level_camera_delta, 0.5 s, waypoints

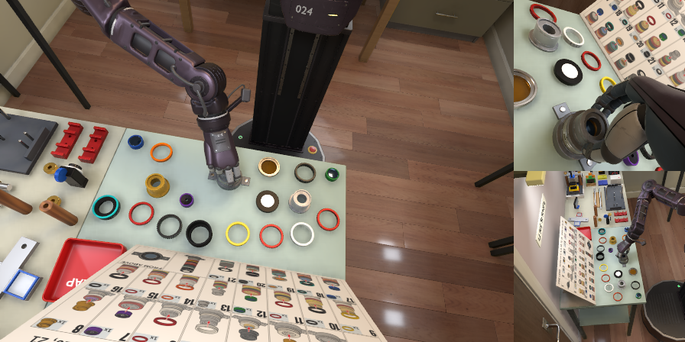R -21 567 291, 0 100 0, 32 0 -95, 36, tips 8 14 104, 21 63 105, 5 63 105, -9 36 47, -18 35 43. Base. Camera 621, 7 89 45, 100 -8 0

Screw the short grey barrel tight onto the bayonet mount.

R499499500500513500483t510529492i497483496m500485495r500500500l500500500
